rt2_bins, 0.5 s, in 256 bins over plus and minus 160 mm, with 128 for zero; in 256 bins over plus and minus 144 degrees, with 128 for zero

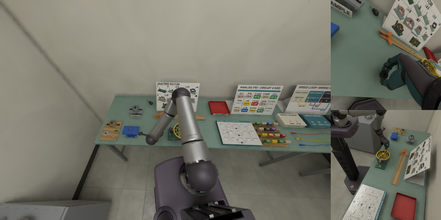R 432 142 38, 0 1 -100, 88 -47 0, 21, tips 14 27 124, 24 64 125, 7 63 125, -10 43 56, -22 42 51. Base. Head -10 52. Camera 17 142 941, 61 -11 -79, -17 -99 0

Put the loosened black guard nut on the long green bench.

0 128 128 120 128 128 128 237 129 124 129 128 130 129 127 130 128 128 128 128 128 128 128 128 128 128 128 128
